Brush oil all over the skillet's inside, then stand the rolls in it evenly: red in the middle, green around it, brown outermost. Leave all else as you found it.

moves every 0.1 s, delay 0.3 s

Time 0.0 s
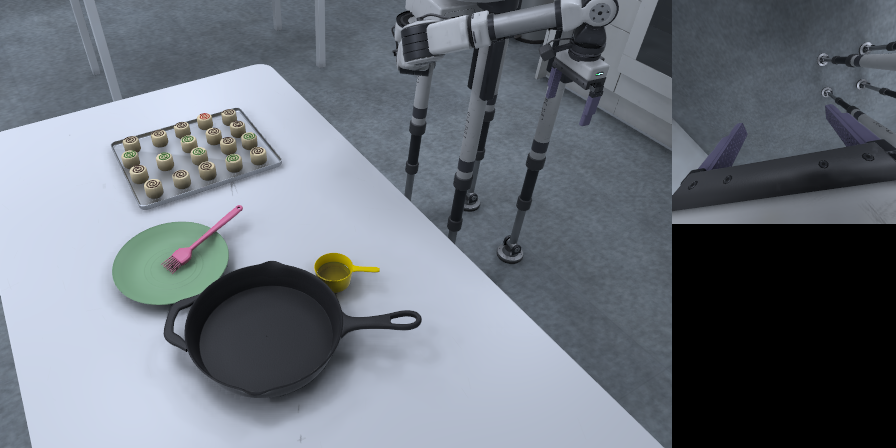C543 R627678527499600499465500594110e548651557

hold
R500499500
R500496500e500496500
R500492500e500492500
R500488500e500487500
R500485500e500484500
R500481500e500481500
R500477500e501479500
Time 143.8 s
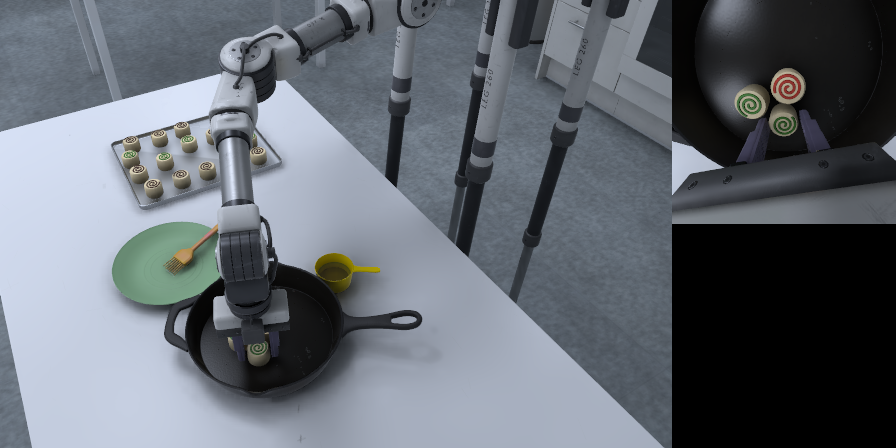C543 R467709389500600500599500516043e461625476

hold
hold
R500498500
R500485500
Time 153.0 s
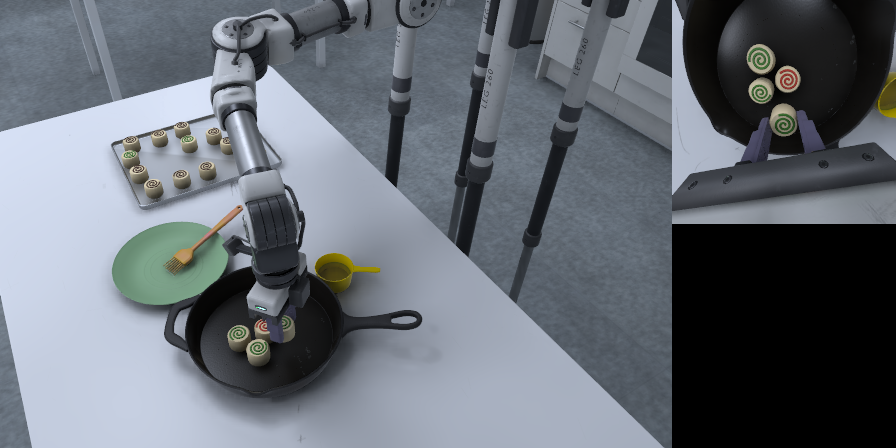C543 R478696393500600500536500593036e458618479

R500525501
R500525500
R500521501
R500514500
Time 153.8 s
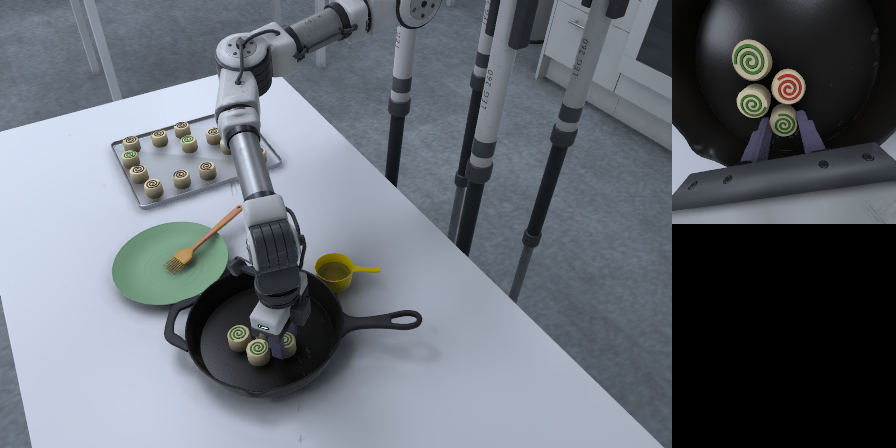C543 R478708393500600500536500593037e459625479

hold
hold
hold
hold
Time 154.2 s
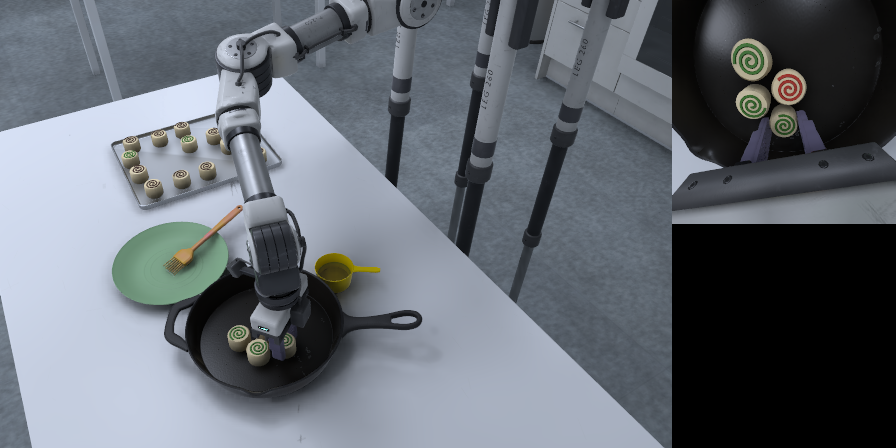C543 R478709393500600500536500593036e459625479

hold
hold
hold
hold
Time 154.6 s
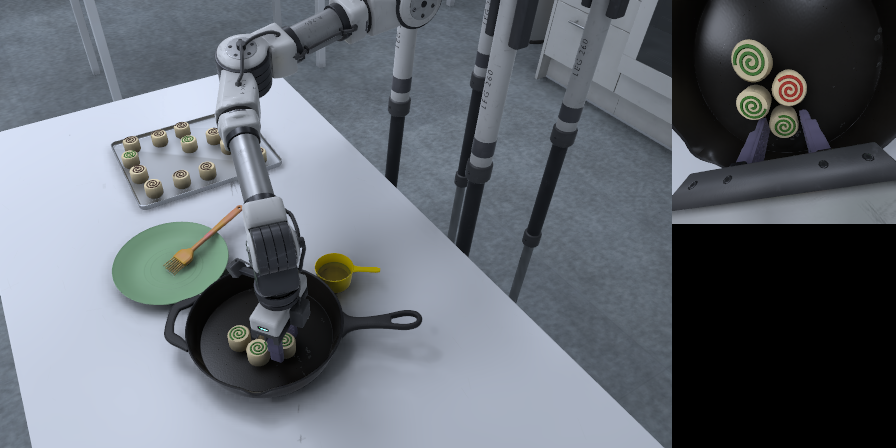C543 R478709393500600500536500593043e459625479

hold
R500499500
R500498500
R500486501
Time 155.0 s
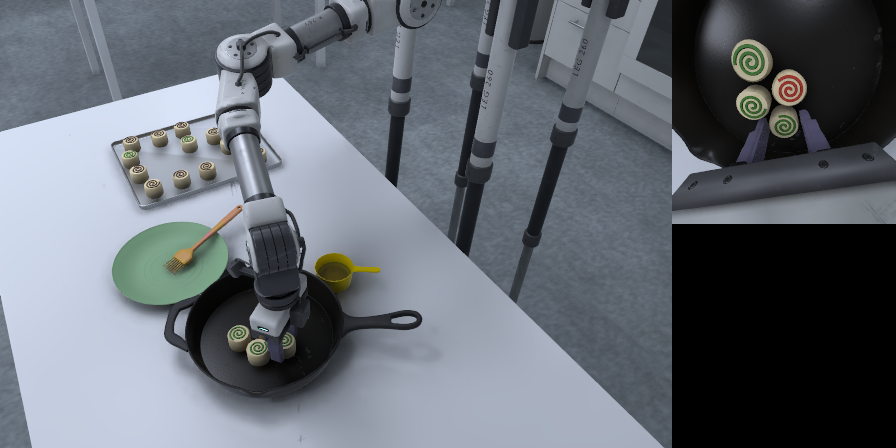C543 R478709393500600500536500593043e459625479

R500466502
R497457513
R492467533
R486483551
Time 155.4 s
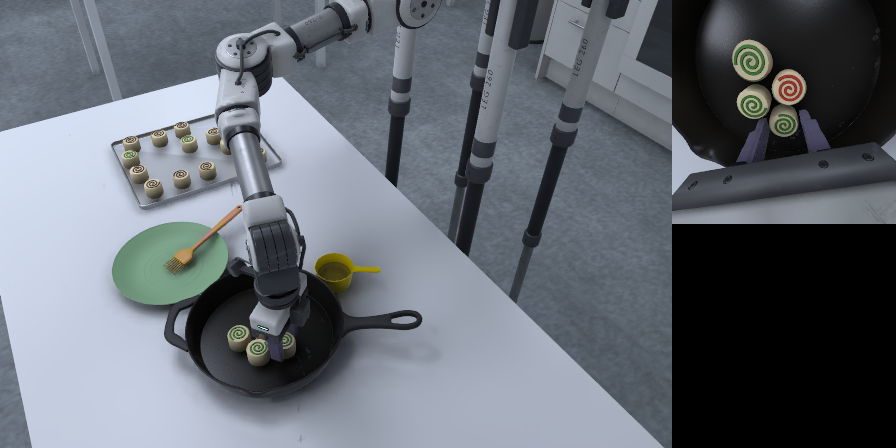C543 R478707393500600500536500593043e459624479

R484494560
R483499563
R484501564
R483501565
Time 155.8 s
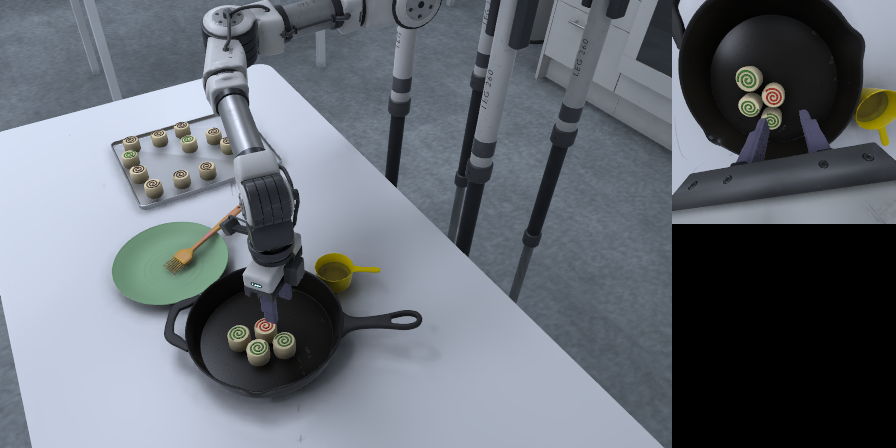C543 R475694405500600500536500593043e451616491

R483502565501500500500
R483502564
R484501564e501495563
R484500564
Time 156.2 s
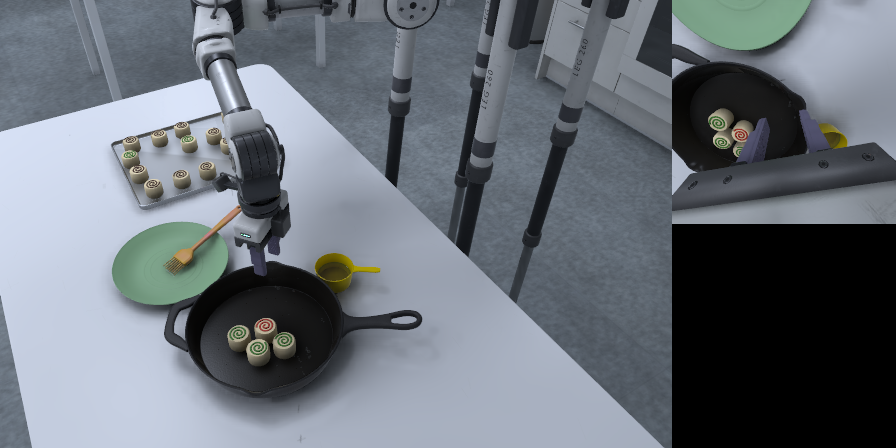C543 R468693430500600499536500593043e444612515

R484500564
R483500563
R483501563
R483501563
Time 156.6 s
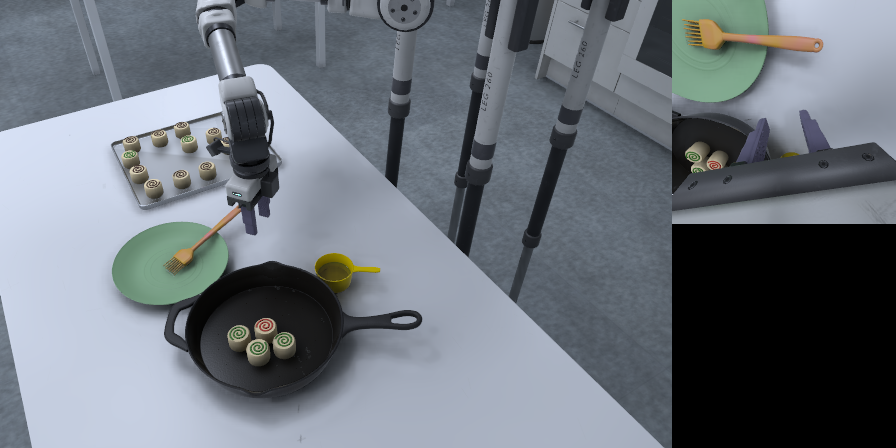C543 R461694456500600500536500593043e444610542

R483500564
R484500564
R484500564
R486501564
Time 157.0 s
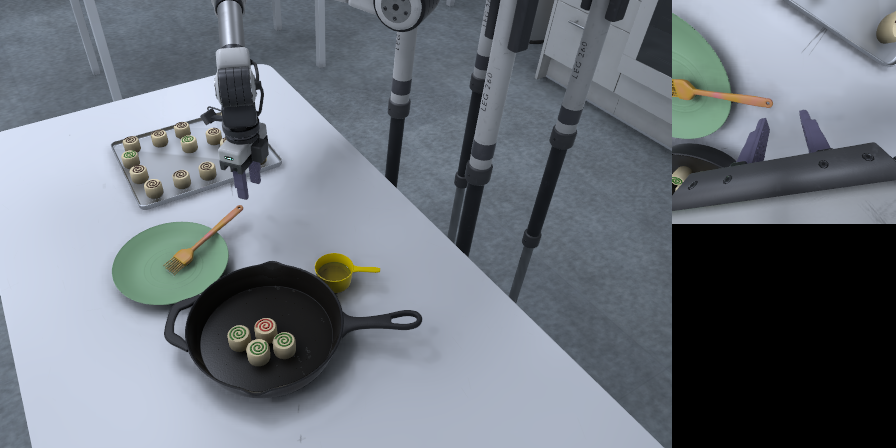C543 R454694481500600500536500593043e452605567

R487500564
R491500564
R494500565
R498506560
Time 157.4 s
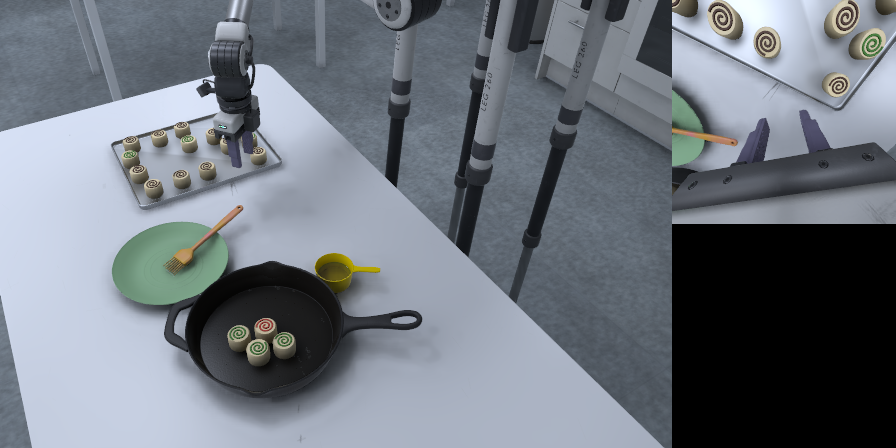C543 R448694507500600500536500593043e467600589

R500515551
R501518534
R501514516
R500508504
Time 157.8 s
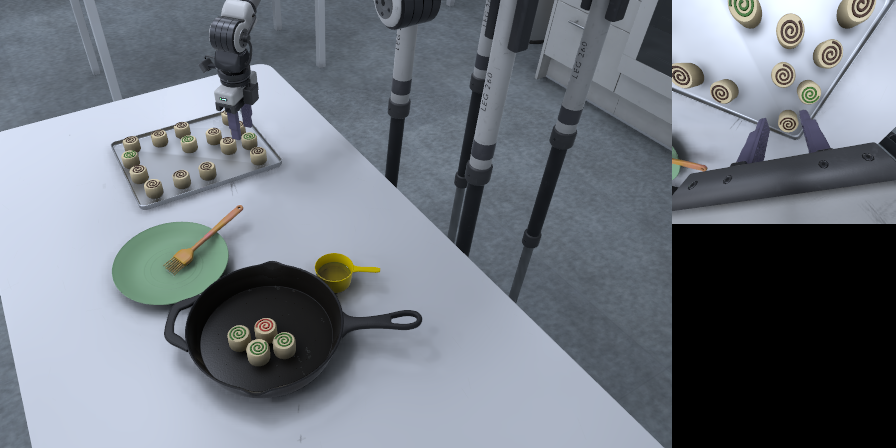C543 R445694533500600500536500593043e486596604

hold
hold
hold
R502510501
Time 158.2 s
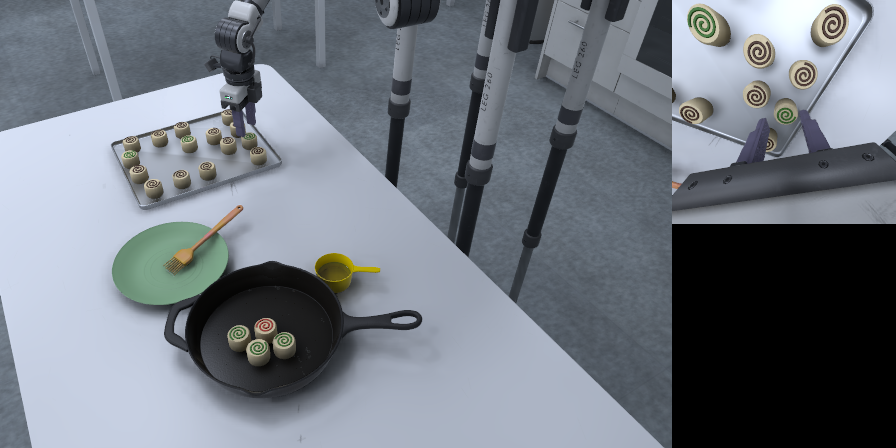C543 R446700542500600500535500594043e492598607

R503520501
R503522501
R501517501500500501500
R500509500
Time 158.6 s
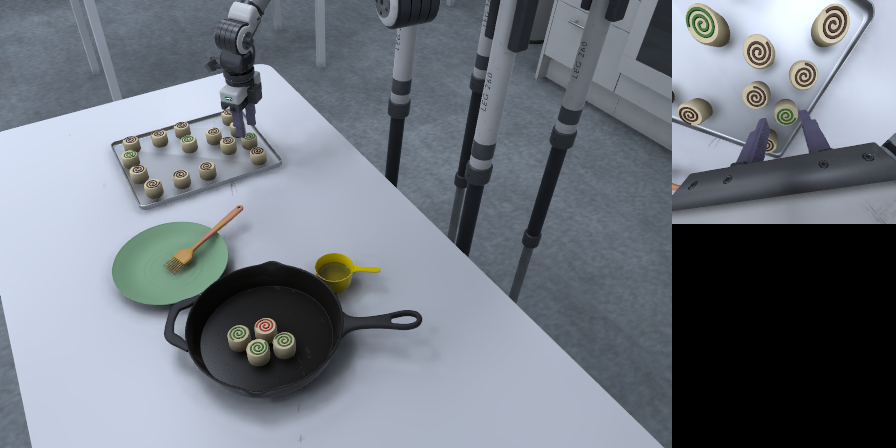C543 R446701542500600500536500593043e491599607

hold
hold
hold
R500500500500500500492
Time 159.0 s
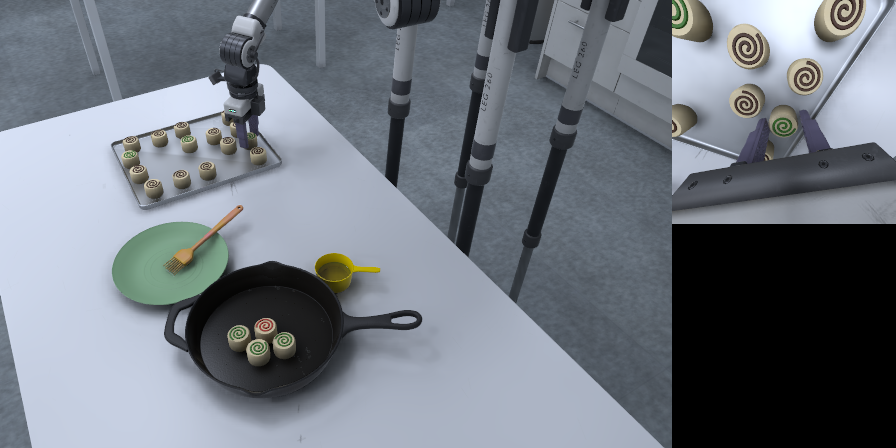C543 R447709542500600500536500593043e490604608

hold
hold
hold
hold
